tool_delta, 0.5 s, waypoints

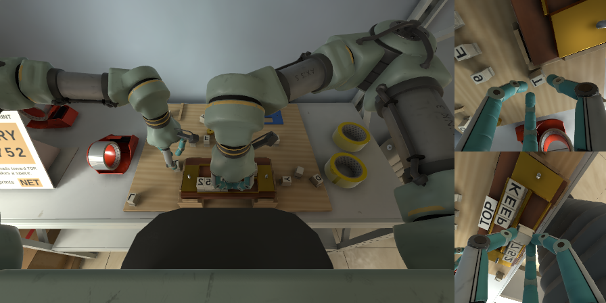R 12 404 198, 1 100 2, -3 2 -100, 18, tips 0 -32 147, 8 5 146, -7 5 146. L -167 471 325, 1 100 0, 18 0 -98, 28, tips 0 40 147, 11 -7 147, -12 -7 147. Base. Head 0 54. Camera 1423, 0 81 58, 100 0 0

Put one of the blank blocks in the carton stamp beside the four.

R498499524501500501485t500507498i495496497m505495497 L500501520500500500500t500500500i500500500m500500500 B500500500
